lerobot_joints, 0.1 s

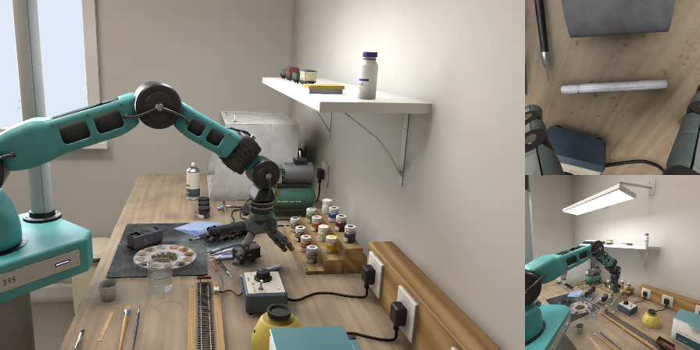R joints -56 65 65 0 49 -17, 368 518 49, 0 1 -100, 29 96 1, 106, tips 0 -76 115, 19 82 112, 0 80 114, -19 86 108. Camera 1089 -433 565, -59 77 -24, 79 61 3
{"j1.pos": -56.1, "j2.pos": 65.3, "j3.pos": 65.2, "j4.pos": -0.1, "j5.pos": 48.9, "j6.pos": -17.2, "grip.pos": 100, "thumb_x.pos": 0.0, "thumb_y.pos": -76.1, "thumb_z.pos": 114.8, "index_x.pos": 19.3, "index_y.pos": 81.8, "index_z.pos": 112.3, "middle_x.pos": 0.0, "middle_y.pos": 79.6, "middle_z.pos": 114.2, "ring_x.pos": -19.3, "ring_y.pos": 86.0, "ring_z.pos": 108.3}

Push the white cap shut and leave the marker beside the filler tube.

{"j1.pos": -56.1, "j2.pos": 65.8, "j3.pos": 64.9, "j4.pos": -0.1, "j5.pos": 48.7, "j6.pos": -17.2, "grip.pos": 100, "thumb_x.pos": 0.0, "thumb_y.pos": -76.0, "thumb_z.pos": 114.9, "index_x.pos": 19.3, "index_y.pos": 85.2, "index_z.pos": 109.1, "middle_x.pos": 0.0, "middle_y.pos": 79.7, "middle_z.pos": 113.8, "ring_x.pos": -19.3, "ring_y.pos": 86.0, "ring_z.pos": 108.5}
